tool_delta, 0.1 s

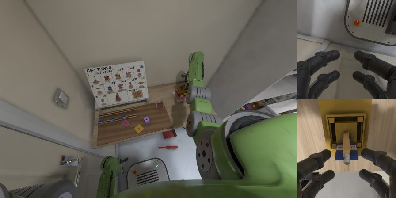R 361 613 619, 18 98 5, -24 -1 97, 44, tips 18 -30 147, 18 30 147, -18 28 147, -18 -29 147. L -225 932 38, 0 100 0, 43 0 -90, 21, tips 18 18 146, 18 -18 147, -18 -18 147, -18 18 147. Base. Head -14 53. Camera 1623, 0 80 60, 100 0 0

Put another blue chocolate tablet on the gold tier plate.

R500500497500500500501t500500500i500500500m500501500r500499500 L500500500500500500501t500500500i500500500m500500500r500500500 B500500500
